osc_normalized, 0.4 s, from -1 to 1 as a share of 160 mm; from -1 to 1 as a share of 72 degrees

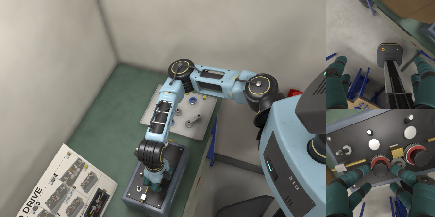R 430 -182 1000, 0 0 -100, -80 -60 0, 34, tips 19 -25 131, 19 25 131, -19 25 131, -19 -25 131. L 379 162 1217, 0 0 -100, 0 -100 0, 112, tips 19 66 131, 19 -66 131, -19 -66 131, -19 66 131. Base. Camera 419 207 1978, -7 -57 -82, -96 25 -10

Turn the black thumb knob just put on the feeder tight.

[0.000, 0.000, 0.000, 0.000, 0.000, 0.000, 0.79, 0.005, 0.073, -0.003, 0.000, -0.074, -0.001, 0.000, -0.077, 0.000, 0.000, 0.078, 0.001, 0.000, 0.000, 0.000, 0.000, 0.000, 0.000, -1.00, 0.000, 0.000, 0.000, 0.000, 0.000, 0.000, 0.000, 0.000, 0.000, 0.000, 0.000, 0.000, 0.000, 0.000, 0.000]
